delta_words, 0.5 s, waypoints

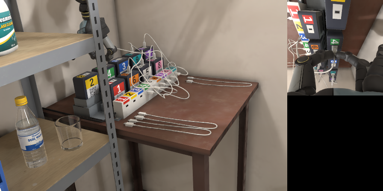R -194 305 1172, 7 98 20, -85 -4 52, 4, tips 0 -16 158, 30 126 156, 0 12 161, -30 125 157. Base. Camera 484, -3 37 93, 100 9 0

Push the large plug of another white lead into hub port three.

R up 1 open 14t500493500i500499501m500508500r500500500 B500500500
